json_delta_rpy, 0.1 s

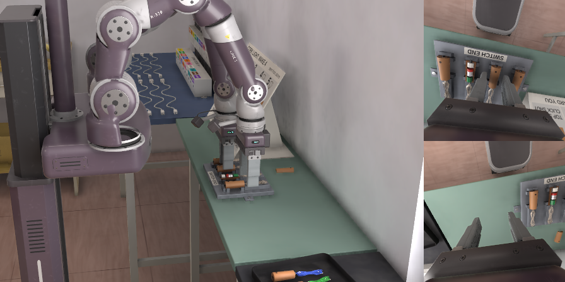R 378 -187 103, 0 0 -100, -2 100 0, 60. L 369 34 48, 0 1 -100, -2 100 1, 34. Base. Camera 34 -1517 722, 17 92 -36, 98 -18 0

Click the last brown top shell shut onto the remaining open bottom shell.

{"right": {"position": {"x": -0.3, "y": 0.1, "z": 0.1}}, "left": {"position": {"x": 14.1, "y": 1.1, "z": 4.8}, "rotation": {"roll": 0.0, "pitch": 0.0, "yaw": -0.8}}}
